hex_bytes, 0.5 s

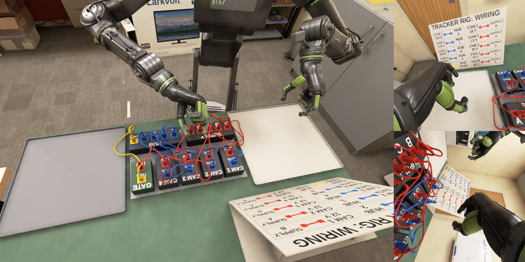R 17 427 287, 14 49 -86, 99 -14 8, 13, tips 15 27 124, 15 67 125, 6 43 74, -10 41 66, -22 39 59. L 325 429 397, -34 92 -21, -51 1 86, 40, tips 15 -9 116, 15 -84 116, 6 -44 74, -10 -40 66, -22 -39 60. Base. Camera 625, 4 82 56, 100 -5 0

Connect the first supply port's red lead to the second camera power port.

8985BF718B6775B9EADD48008008008008008008008008008008008008008008006727B36F978F7538C195B800800800800800800800800800800800800800800800800800800
